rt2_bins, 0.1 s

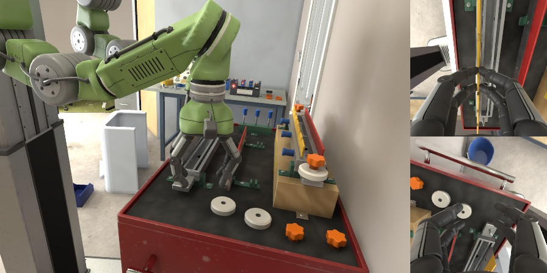R 458 -307 1064, 0 0 -100, -99 -13 0, 56, tips 18 -36 147, 18 36 147, -18 36 147, -18 -36 147. L 438 4 1070, 0 1 -100, 97 -23 0, 0, tips 19 5 145, 18 -7 145, -18 -7 146, -18 6 145. Base. Camera 463 -734 1315, -1 93 -37, 100 3 5

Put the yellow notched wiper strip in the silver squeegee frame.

0 128 128 128 128 128 128 142 128 128 128 128 128 128 128 128 128 128 128 128 128 128 128 128 128 128 255 128 128 128 128 128 128 128 128 128 128 128 128 128 128 128
